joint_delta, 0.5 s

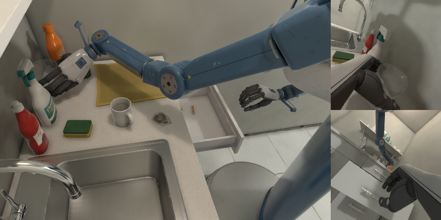R joints -39 30 -12 80 -17 61 23, 252 -260 88, 57 56 -60, 43 42 80, 30, tips 21 41 177, 30 92 178, 6 92 178, -18 93 173, -39 95 156. L joints 44 1 -15 47 -57 -83 160, 976 399 390, 75 46 -47, 52 -85 0, 132, tips 22 10 177, 30 -143 178, 6 -143 178, -18 -144 173, -39 -138 150. Torso joints 564. Camera 138 781 989, 37 -59 -71, -83 -56 3

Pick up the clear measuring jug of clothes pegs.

R500500500500500500500501t500499500i501500500m500500500r500500500l500500500 L499501500502501500499482t500490500i500511500m500509500r500509500l500509504
